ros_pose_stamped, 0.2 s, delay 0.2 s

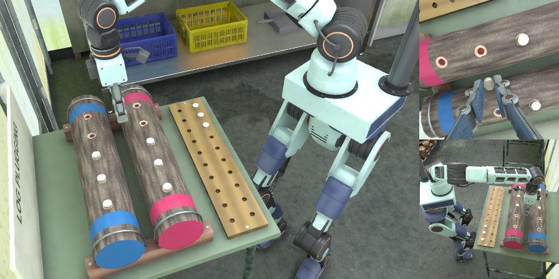R 514 -313 192, -1 1 -100, 41 91 0, 18. Base. Camera 893 420 887, -49 -51 -71, -72 69 0
pose: {position: {x: 0.5140, y: -0.3130, z: 0.1925}, orientation: {x: -0.207, y: -0.978, z: -0.003, w: 0.005}}
gripper: {position: 0.0181}
base: {forward: 0.0000, left: 0.0000, turn_left: 0.000}

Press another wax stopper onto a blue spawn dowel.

pose: {position: {x: 0.5865, y: -0.3456, z: 0.1811}, orientation: {x: -0.207, y: -0.978, z: 0.002, w: -0.001}}
gripper: {position: 0.0003}
